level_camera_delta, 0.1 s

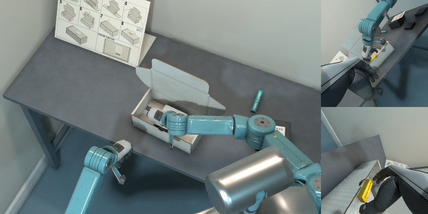R -15 1576 920, 22 87 45, -87 -3 49, 74, tips 17 1 124, 21 90 126, 4 90 126. L -153 1484 697, -8 100 4, -51 0 -86, 26, tips 15 -26 124, 21 -67 125, 4 -67 125. Base. Camera 2454, -1 85 52, 100 1 0

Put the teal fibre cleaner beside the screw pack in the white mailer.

R522465487497499501484t498511500i500491499m500490499 L500500500500500500501t500500500i500500500m500500500 B500500500
